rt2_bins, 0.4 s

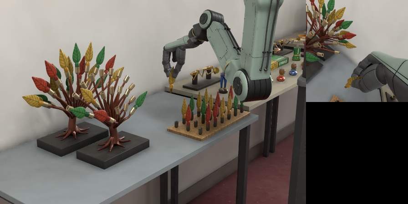R 482 -249 250, 14 -4 -99, 97 -18 14, 0, tips 20 48 149, 31 67 150, 8 65 151, -13 50 69. Camera -335 1429 780, 45 -83 -33, -88 -47 -1

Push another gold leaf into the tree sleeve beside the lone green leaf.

0 154 185 166 151 111 131 255 128 128 128 128 128 128 128 128 128 127 130 127
